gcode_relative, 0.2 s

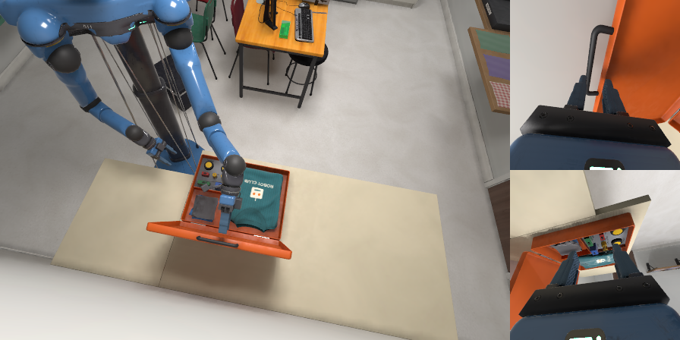R 320 14 186, 35 51 -79, -82 57 0, 62. L 841 175 501, 75 -42 -51, -43 27 -86, 31. Base. Camera 1042 169 1377, -39 19 -90, 33 94 5

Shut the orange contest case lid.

T2 G91 G1 X3.7 Y-3.7 Z4.1 A-0.9 B0.2 C0.0 S29.3
